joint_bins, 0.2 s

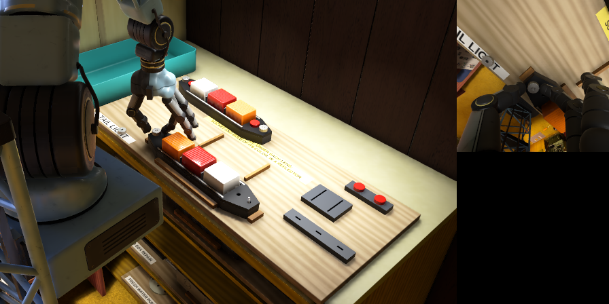R joints -46 42 -17 121 34 21 54, 525 286 77, 0 0 -100, 61 -79 0, 26, tips 0 -26 175, 30 100 175, 0 24 178, -30 100 175. Torso joints 637. Base. Camera -222 -559 827, 63 50 -60, 64 -76 4

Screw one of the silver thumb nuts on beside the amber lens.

136 127 137 128 114 125 102 47 128 127 128 128 138 122 128 129 128 128 138 122 128 128 128 128
